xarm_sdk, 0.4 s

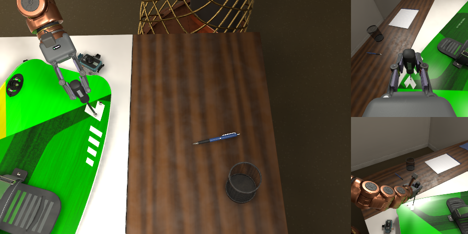R 754 309 231, 26 83 -49, 93 -35 -9, 26. Camera 954 839 1082, -32 -33 -89, -70 72 -1
arm.set_servo_cartesian([754.4, 309.0, 230.9, -169.1, -59.9, 60.2])
arm.set_gripper_position(233)

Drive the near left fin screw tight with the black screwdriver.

arm.set_servo_cartesian([754.3, 308.6, 232.0, -169.1, -59.9, 60.2])
arm.set_gripper_position(9)
